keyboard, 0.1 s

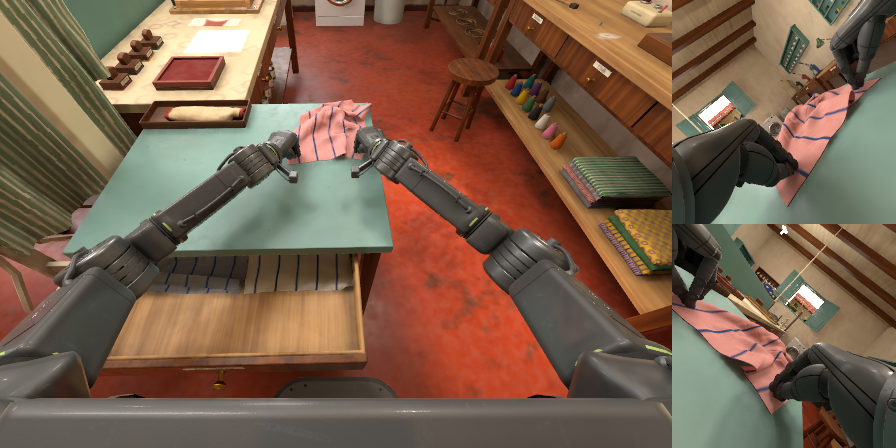R 65 472 584, -14 86 50, -23 -52 82, 0, tips 13 39 105, 21 41 105, 5 39 106, -9 36 47, -18 35 43. L -109 473 571, 15 86 49, -26 52 -81, 0, tips 12 -38 103, 20 -39 105, 4 -39 105, -8 -36 47, -19 -35 43. Base. Head 0 54. Camera 1285, 0 82 58, 100 0 0

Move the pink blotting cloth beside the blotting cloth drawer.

R> a1 s6 L> a4 f1 s5
